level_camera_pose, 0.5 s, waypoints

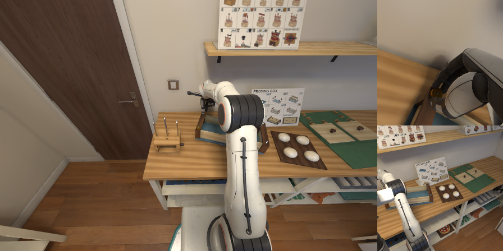R 121 606 791, -2 100 0, 29 1 96, 19, tips 21 47 177, 33 87 177, 8 87 178, -14 60 79, -31 59 72. Base. Head 0 44. Camera 1615, 0 70 72, 100 0 0
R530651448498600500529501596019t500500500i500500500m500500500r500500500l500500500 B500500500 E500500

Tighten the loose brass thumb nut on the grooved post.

R530651448500600500586500552004t502518494i499494498m501490496l501500500 B500501500
